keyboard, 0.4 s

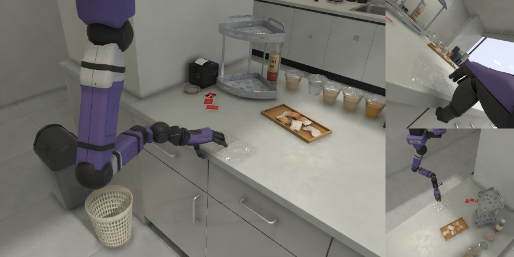R 75 751 1040, 49 86 11, 81 -50 31, 78, tips 15 1 122, 21 94 122, 4 94 123, -12 94 120, -28 94 103. Base. Camera 1609, 0 54 84, 100 0 0

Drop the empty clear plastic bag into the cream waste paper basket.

> a1 f18 x1
